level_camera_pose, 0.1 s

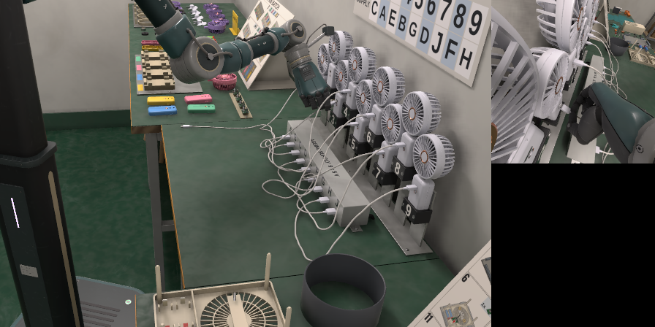R 245 548 1249, 41 90 17, 18 10 -98, 0, tips 18 38 107, 19 52 109, 7 45 62, -10 43 56, -22 42 51. Base. Camera 1470, 2 51 86, 100 -4 0
R561637562541590517518510402000t500500500i500500500m500500500r500500500l500500500 B500500500

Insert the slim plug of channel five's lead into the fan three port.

R562636563t501510493i502489492r500501499
